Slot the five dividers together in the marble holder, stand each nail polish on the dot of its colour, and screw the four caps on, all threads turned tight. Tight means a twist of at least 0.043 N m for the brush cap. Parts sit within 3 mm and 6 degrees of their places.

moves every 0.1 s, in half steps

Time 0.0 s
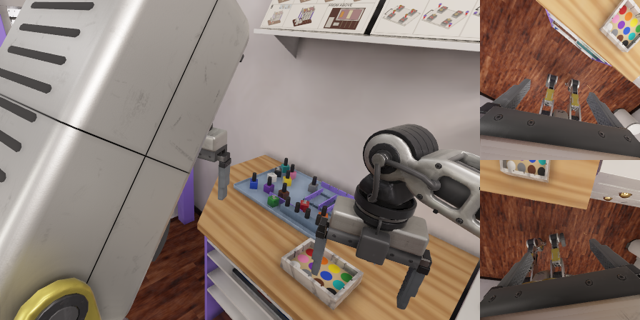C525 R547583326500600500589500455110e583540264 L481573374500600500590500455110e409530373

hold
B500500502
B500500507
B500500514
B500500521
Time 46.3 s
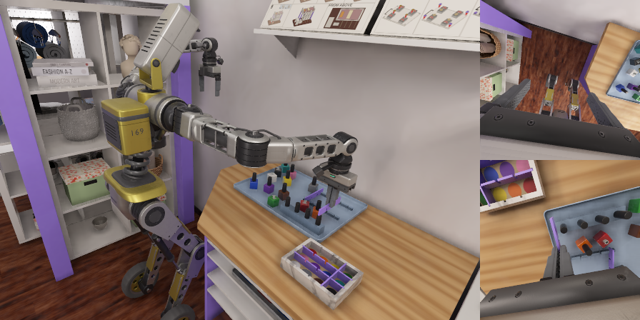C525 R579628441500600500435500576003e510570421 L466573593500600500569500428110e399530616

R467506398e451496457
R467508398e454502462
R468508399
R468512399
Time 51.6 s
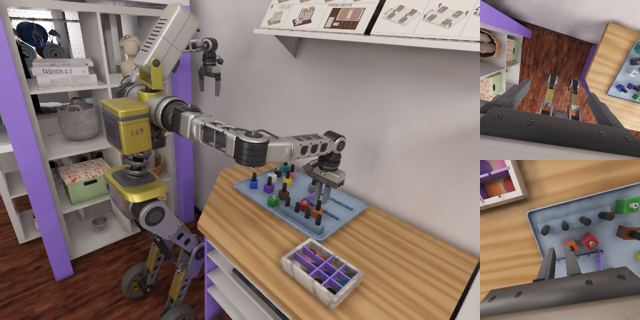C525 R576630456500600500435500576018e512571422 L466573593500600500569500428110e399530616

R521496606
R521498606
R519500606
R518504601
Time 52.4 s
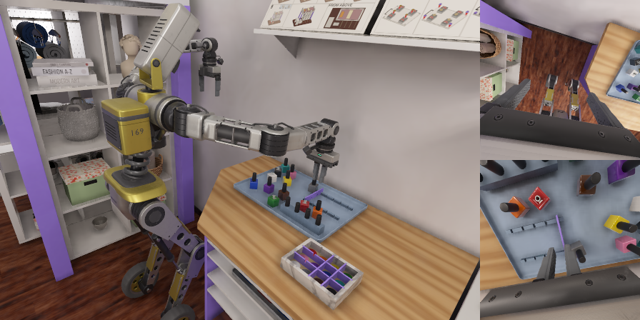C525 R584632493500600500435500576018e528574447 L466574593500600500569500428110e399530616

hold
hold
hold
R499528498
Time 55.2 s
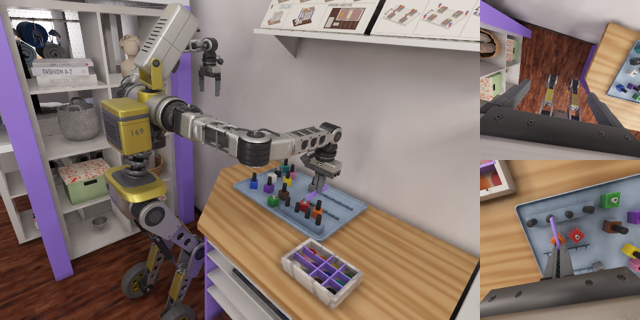C525 R573626459500600501434499575003e513571423 L466573593500600500569500428110e399530616

R472500391
R472502391e441496451
R472502391e443500457
R472504391e443500463
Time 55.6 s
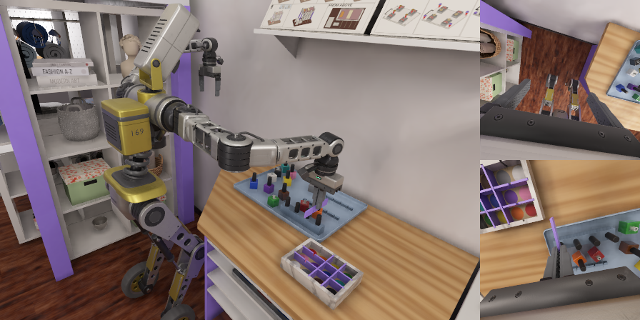C525 R567626435500600501434499575003e500570413 L466573593500600500569500428110e399531616

R472506391e447496469
R470512393e454498475
R471520394e457496479
R476534403e466500485
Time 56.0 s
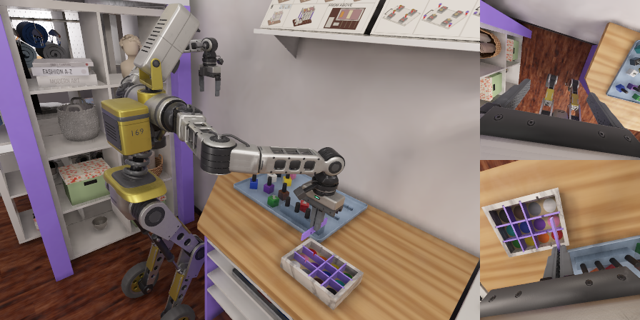C525 R560630413500600501434499575003e489569407 L466573593500600500569500428110e399531616

R478546417e477506489
R487550445
R494546472
R498528491497500500500
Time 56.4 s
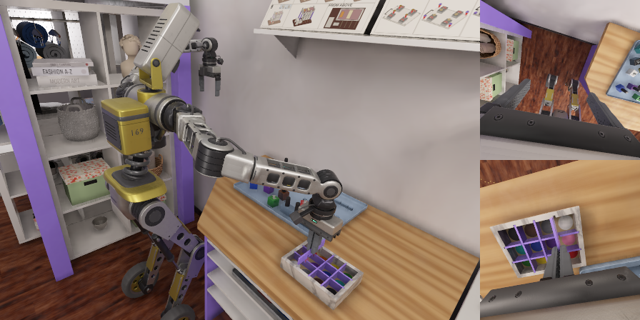C525 R557640402500600501434499575003e487570406 L466573593500600500569500428110e399530616

hold
hold
hold
hold
R498500501496502505500
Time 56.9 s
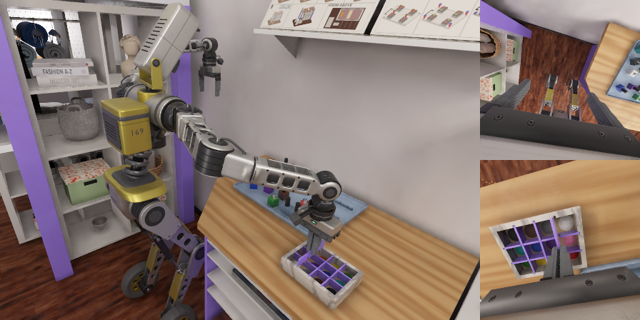C525 R557640402500600500434500575003e487570406 L466573593500600500569500428110e399530616

R496500501492502509500
R497502502493502508500
hold
R500504500
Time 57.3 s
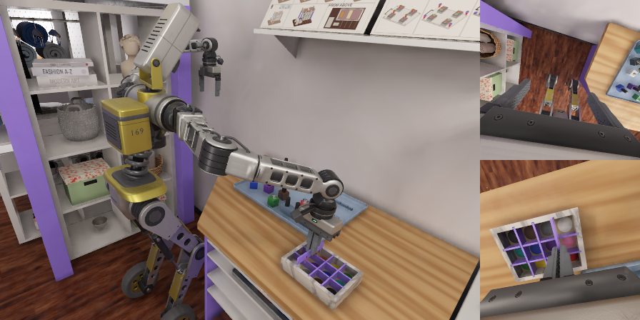C525 R557640403495600496435500576003e489570407 L466573593500600500569500428110e399530616

R501506502
R501508502504500495500
R500508500508500491500
R499510498507500492500
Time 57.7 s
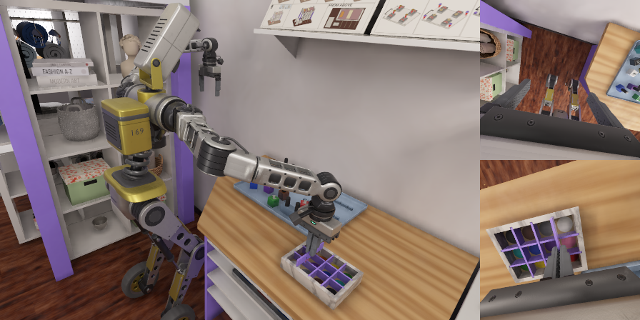C525 R557642403498600499435500576003e488570406 L466573593500600500569500428110e399530617

R500512500
R500512500
R500510500
R500510500
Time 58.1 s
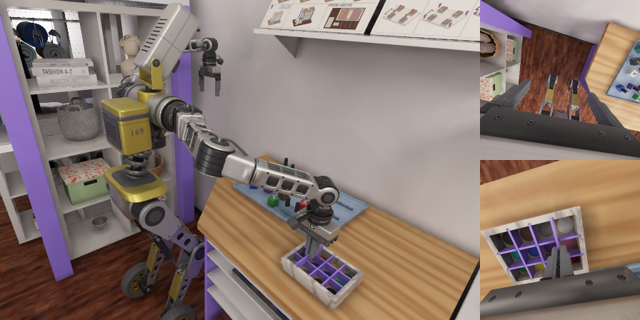C525 R557644403500600500435500576003e487571406 L466573593500600500569500428110e399530616

R500512500
R500512500
R500512500
R500510500
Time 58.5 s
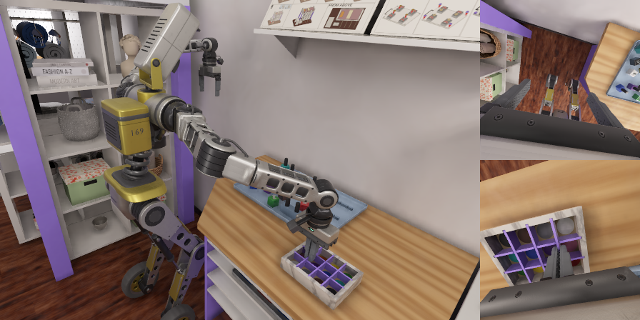C525 R557647403500600500435500576003e488571407 L466573593500600500569500428110e399530616

hold
R499502498500500500500
hold
hold
R500502500500500500510
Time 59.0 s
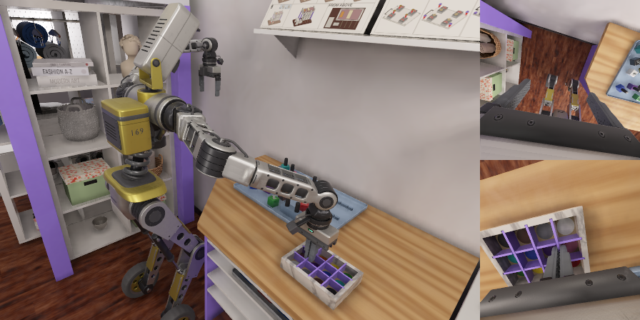C525 R557647403500600501435500576003e488571407 L466573593500600500569500428110e399530616

hold
hold
hold
R500496500
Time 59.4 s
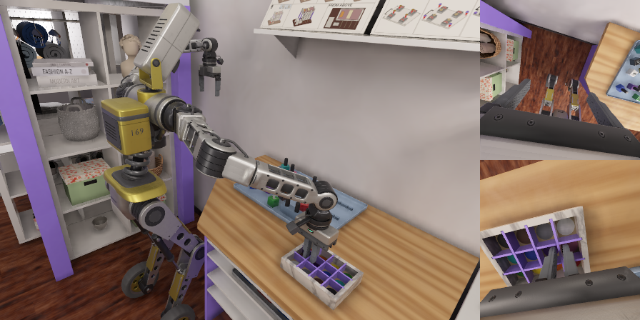C525 R557647403500600501435500576013e488571407 L466573593500600500569500428110e399530616

R500484500
R502468506500502500500e493500498
R505456531500512500500e496500498
R510452560500522500534
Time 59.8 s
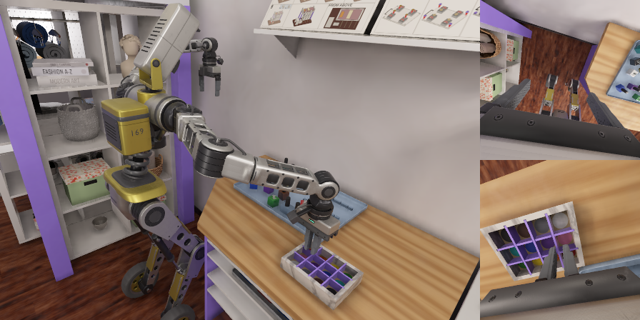C525 R558640407500600501440500580013e487571406 L466573593500600500569500428110e399531616

R513460585500534500500
R515470601500542500500
R517478610500546500500
R517482610501550502500
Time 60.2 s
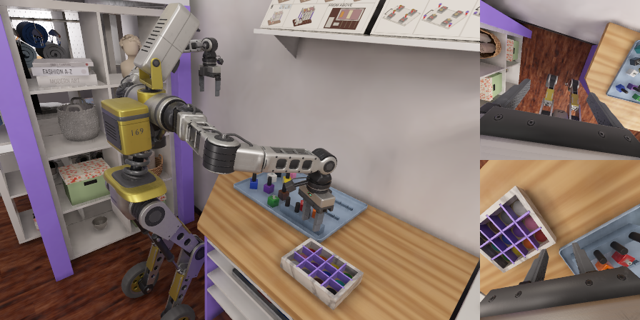C525 R561634429501600500467500594047e491569408 L466573593500600500569500428110e399530616

R517484610501552502500e545508524
R517486610500552500500e553512531
R518488611500550500500
R517492610500548500500
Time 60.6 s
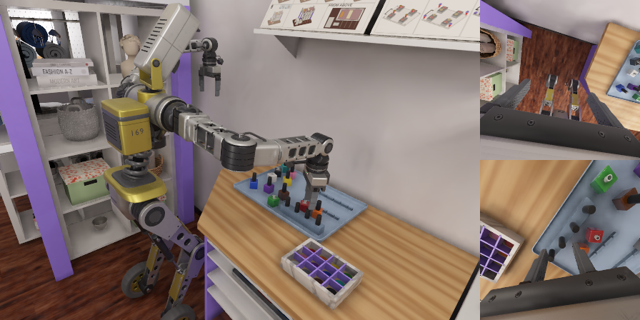C525 R565631452500600500504500600047e502570414 L466573593500600500569500428110e399530616

R514496606500544500500
R513502595501536502500
R511510572501526502500
R508514544500516500500
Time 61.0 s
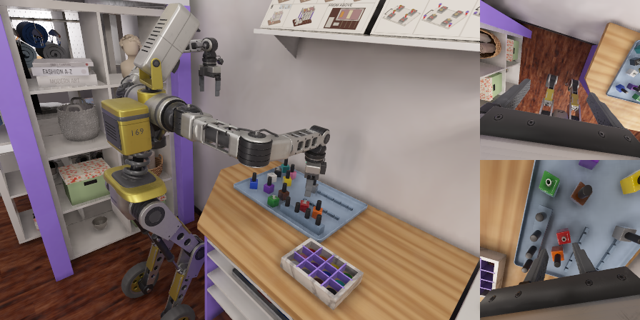C525 R568632470500600500527500596047e513571423 L466573593500600500569500428110e399530616

R504510519
R501504504502502499500
hold
hold
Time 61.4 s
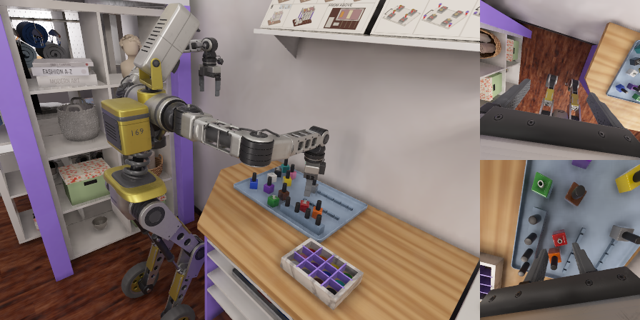C525 R569633472500600500529500596047e514572425 L466573593500600500569500428110e399530616

R496524501
R494548502
R494556499
R500550500
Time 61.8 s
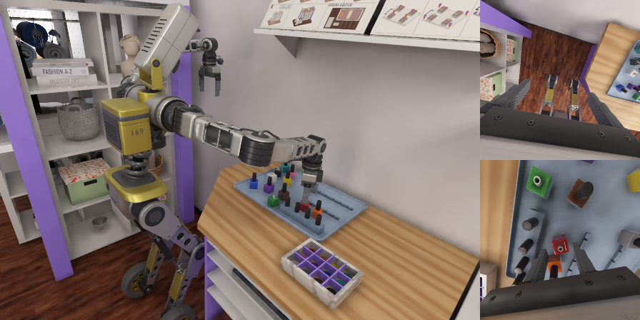C525 R568642472500600500529500596047e514572425 L466573593500600500569500428110e399530616

R500538500
R500526500
R500512500
hold
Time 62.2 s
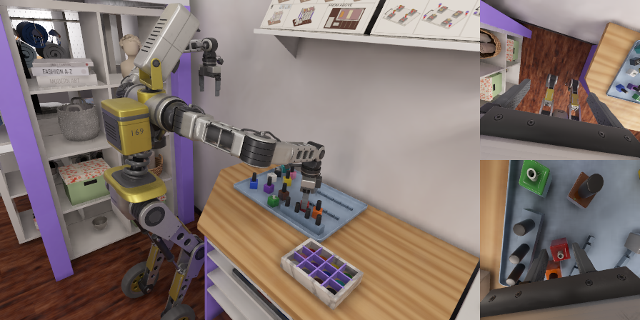C525 R568647472500600500529500596047e515573426 L466573593500600500569500428110e399530616

R500500500
R500500500500500500460
R500500500500500500460
R500500500500500500460
R500500500500500500490
R500498500500500500490
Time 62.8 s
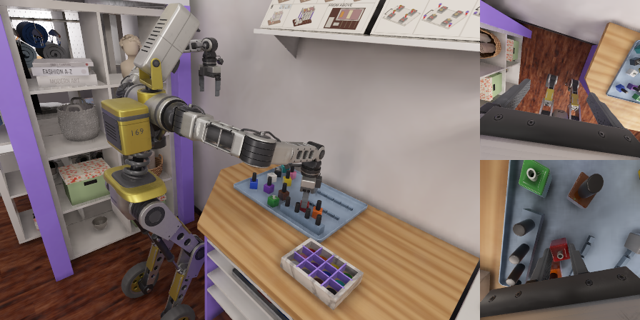C525 R568647472500600500529500596032e515573426 L466573593500600500569500428110e399530616

R500486500500500500490
R500470497
R498446491500504500500
R498430481500508500500
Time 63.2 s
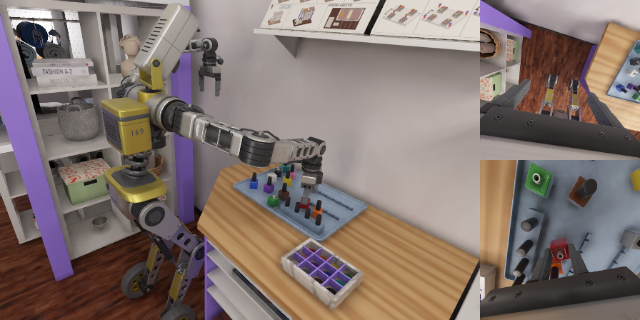C525 R568640471500600500530500595032e514572424 L466573593500600500569500428110e399530616

R495426456500514500500
R494436428498520501500
R492458409500526503500
R491480397500528500500e452500459
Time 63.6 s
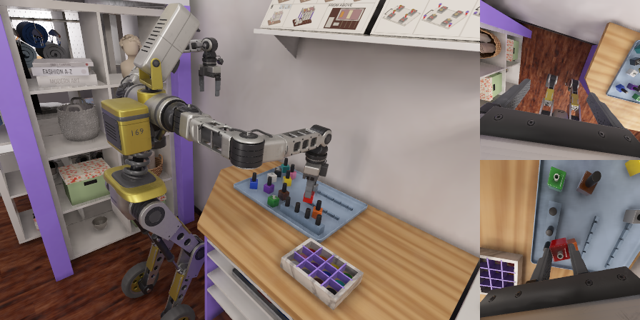C525 R566627458500600500543500590032e506570417 L466573593500600500569500428110e399530616

R490496393500530500500e450504460
R490506393500530500500
R490514393500530500500
R490518393498530501500
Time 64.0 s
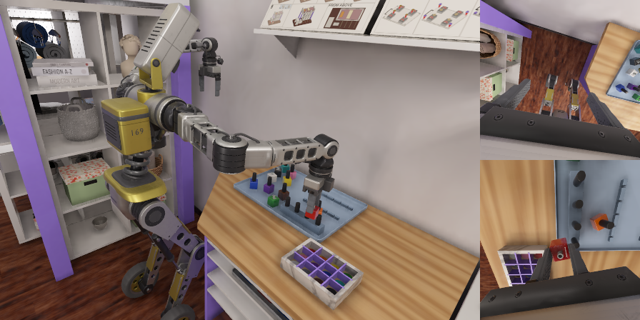C525 R564628434500600501562499578032e496570410 L466573593500600500569500428110e399530616

R490520400498526501500
R492524409499522498500
R493526430499516498500e483506490
R496524458500510500500
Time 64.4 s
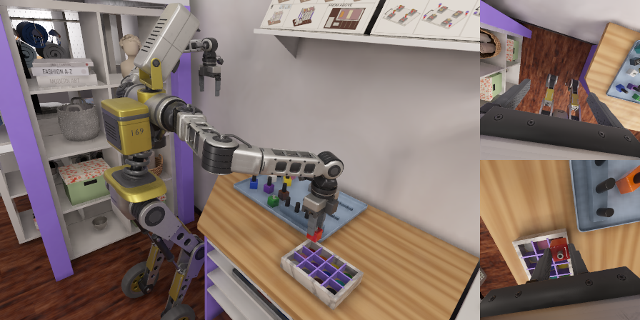C525 R561633415500600500574500567032e490570407 L466573593500600500569500428110e399530616

R498516481
hold
hold
hold
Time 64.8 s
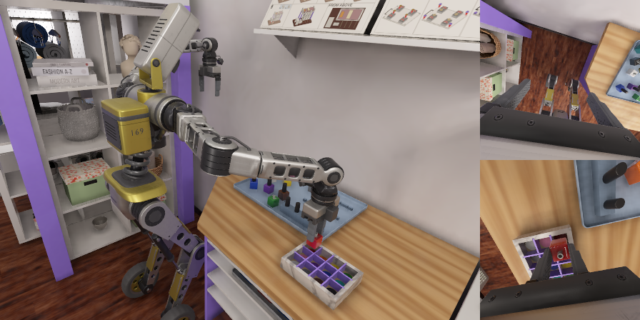C525 R561635413500600500576500566032e490570407 L466573593500600500569500428110e399530616

R500508503500502500500
R499518506
R501528504
R501534502
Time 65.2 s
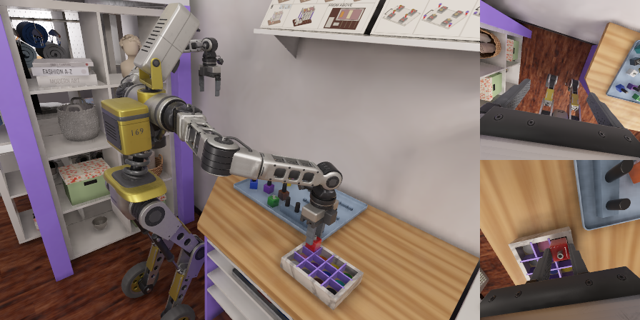C525 R561640414500600500576500565032e491570408 L466573593500600500569500428110e399530616

R500532500
R500522500
R500512500
hold
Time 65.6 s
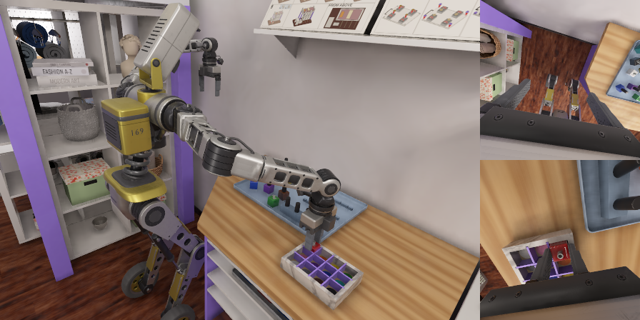C525 R561644414500600500576500565032e492571408 L466573593500600500569500428110e399530616

hold
hold
R500498500500500500510
R500498500500500500508
hold
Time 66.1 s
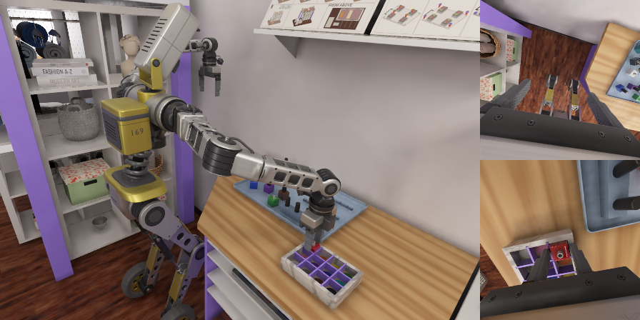C525 R561644414500600500576500565040e492571408 L466573593500600500569500428110e399530616

hold
R500490500
R500470500
R492458519499500498500
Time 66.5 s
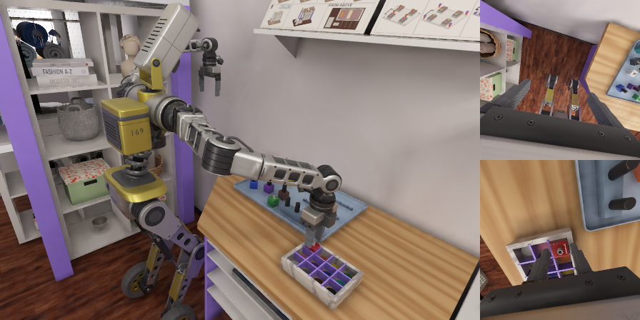C525 R561640414500600500576500565040e491570408 L466573593500600500569500428110e399530616

R481460552496502498500e481496492
R473470577496502498507e481502492
R470478590495502496500
R467482597495504496500
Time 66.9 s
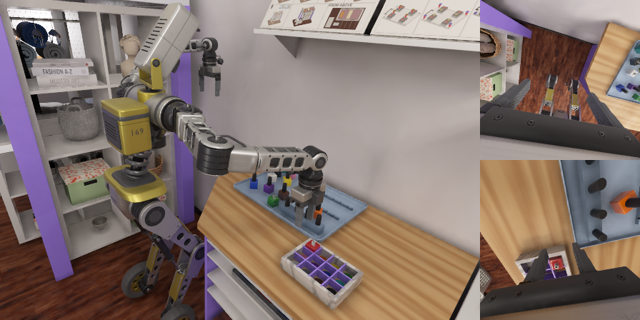C525 R555633431503600496577500564047e487569406 L466573593500600500569500428110e399530616

R466486598495504496500
R467488599495504496500
R467488599495504496500e526502511
R465490601496504495500e535508517
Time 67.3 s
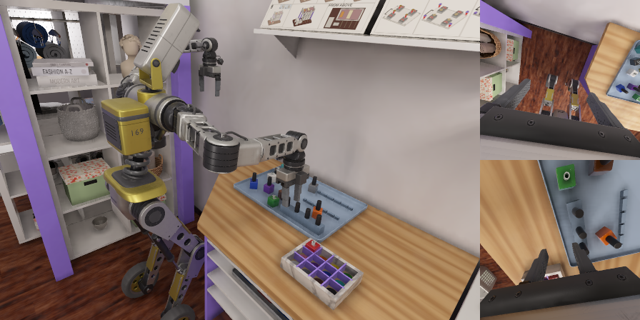C525 R548631452506599492579500561047e491568408 L466574593500600500569500428110e399530616

R464490599495504496500e545508524
R466494595495504496500e554506532
R469500593495502496500
R473506577498502497500
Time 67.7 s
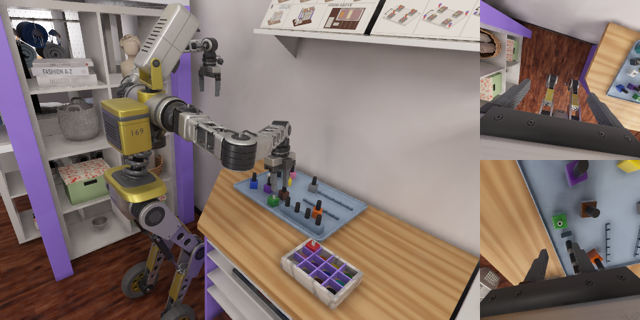C525 R542630473509599488580500560047e502570414 L466574593500600500569500428110e399530616

R481514554499502498500
R490514530
R496508511
hold
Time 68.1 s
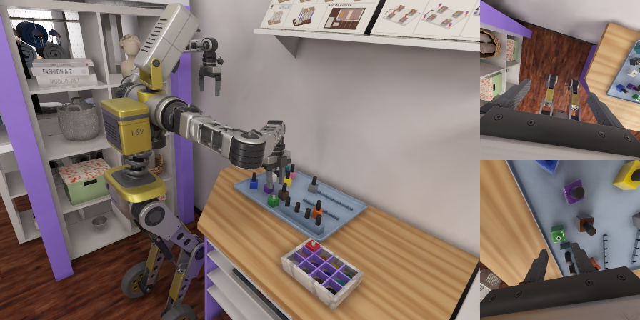C525 R540632478510599487581500559047e508571419 L466573593500600500569500428110e399530616

R500500500
hold
R498514501
R497536502498502501500
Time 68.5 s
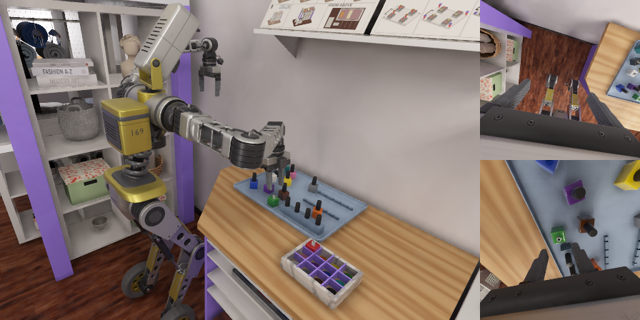C525 R539634478509599487581500559047e508571419 L466573593500600500569500428110e399530616

R497552502498504501500
R498554501
R498544501
R500532500
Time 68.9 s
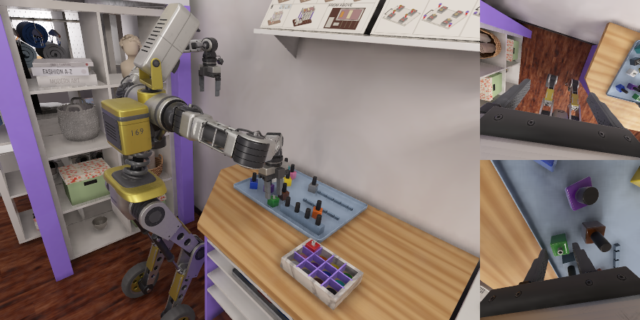C525 R539644479509599486582501558047e510571421 L466573593500600500569500428110e399530616

R500518500
R500508500
hold
hold
R500500500500500500460
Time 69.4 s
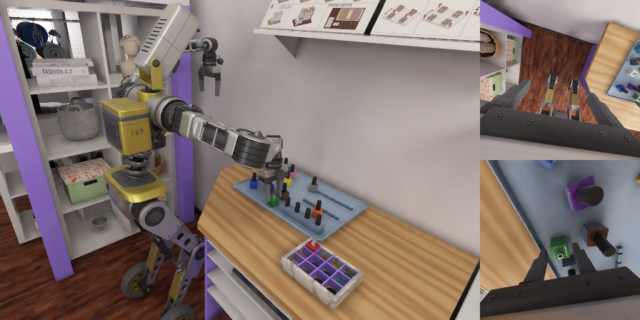C525 R539646479509599487582501558047e511572421 L466573593500600500569500428110e399530616

R500500500500500500460
R500500500500500500460
R500500500500500500490
R500492500500500500490
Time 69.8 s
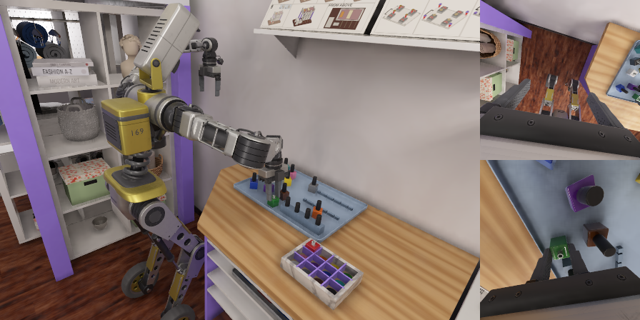C525 R539646479509599487582501558032e511572421 L466573593500600500569500428110e399530616

R500480500500500500490
R502460496
R506440491
R512428476500498500500
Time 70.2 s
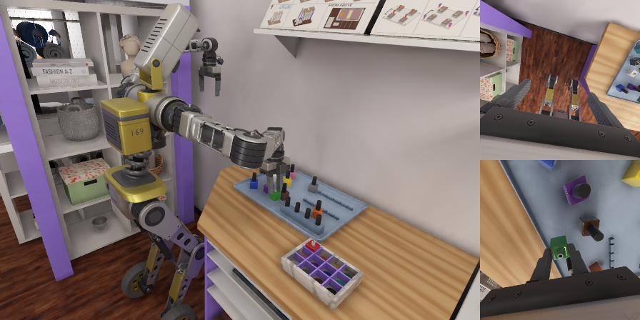C525 R540636477509599487582500558032e509571419 L466573593500600500569500428110e399530616

R521428455
R533440433500498500500e458502464
R540458420500498500500e453502467
R544476412500498500500e457498472
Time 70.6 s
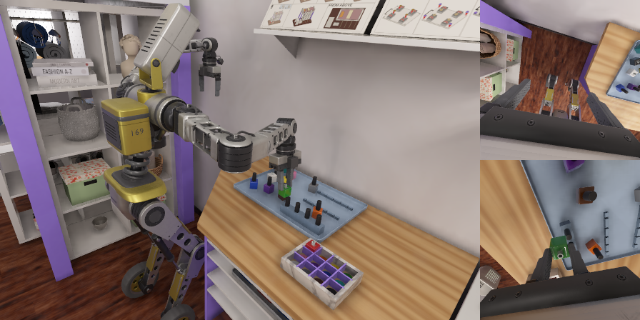C525 R547625462509599488581500559032e500570413 L466573593500600500569500428110e399530616

R545488409e465496479
R546494408499496498500e466498481
R546498408e475498486
R545502407500496500500e480498490
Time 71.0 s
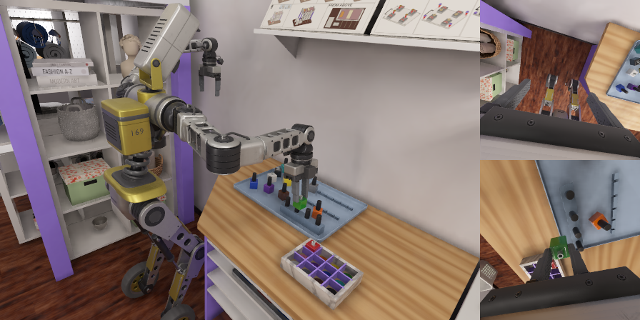C525 R556624443509599488579500561032e492570409 L466573593500600500569500428110e399530616

R546504408e488500494
R545504409499498498500
R545502409499496498500
R545504407
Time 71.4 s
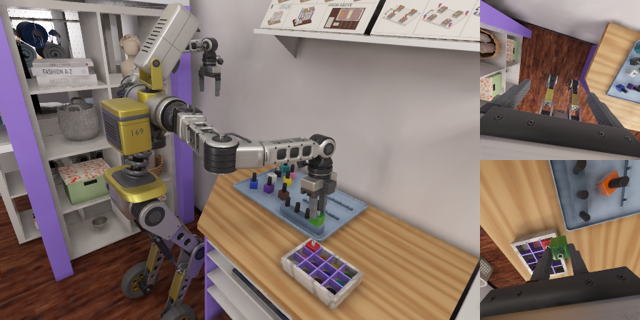C525 R566625422509599488578500563032e491569408 L466573593500600500569500428110e399531616

R546504408
R548508410497498500500
R546512411499496498500e535510517
R544518415
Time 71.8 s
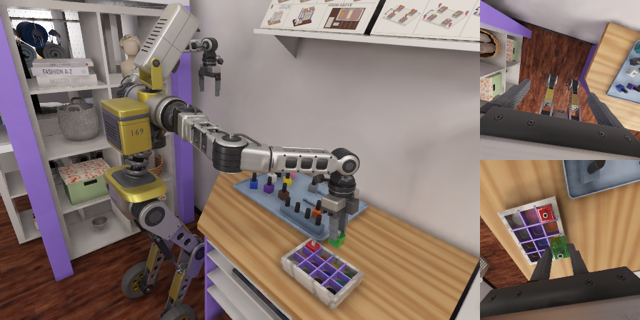C525 R575627403510599489577500564032e497570411 L466573593500600500569500428110e399530616

R542526422499498498500
R532534439497498500500
R521536462
R511528482
